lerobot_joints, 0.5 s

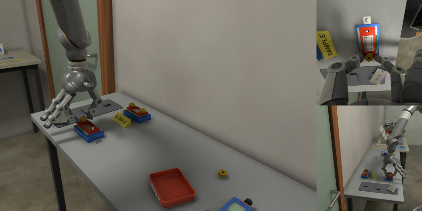R joints -11 49 34 106 -54 45 -131, 473 331 60, 0 0 -100, -98 -18 0, 28, tips 0 -27 176, 30 125 157, 0 24 178, -30 123 158. Torso joints 868. Camera 375 -474 457, 41 82 -41, 90 -43 4
{"j1.pos": -11.5, "j2.pos": 48.7, "j3.pos": 34.4, "j4.pos": 105.9, "j5.pos": -54.0, "j6.pos": 45.5, "j7.pos": -131.2, "grip.pos": 18, "thumb_x.pos": 0.0, "thumb_y.pos": -26.6, "thumb_z.pos": 175.7, "index_x.pos": 30.3, "index_y.pos": 124.6, "index_z.pos": 157.1, "middle_x.pos": 0.0, "middle_y.pos": 24.3, "middle_z.pos": 178.5, "ring_x.pos": -30.3, "ring_y.pos": 123.2, "ring_z.pos": 158.4, "t1.pos": 867.7}

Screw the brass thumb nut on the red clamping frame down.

{"j1.pos": -8.4, "j2.pos": 50.5, "j3.pos": 38.6, "j4.pos": 105.9, "j5.pos": -59.7, "j6.pos": 47.9, "j7.pos": -157.7, "grip.pos": 18, "thumb_x.pos": 0.0, "thumb_y.pos": -26.3, "thumb_z.pos": 175.6, "index_x.pos": 30.3, "index_y.pos": 124.7, "index_z.pos": 157.4, "middle_x.pos": 0.0, "middle_y.pos": 24.0, "middle_z.pos": 178.4, "ring_x.pos": -30.3, "ring_y.pos": 125.7, "ring_z.pos": 155.9, "t1.pos": 867.6}
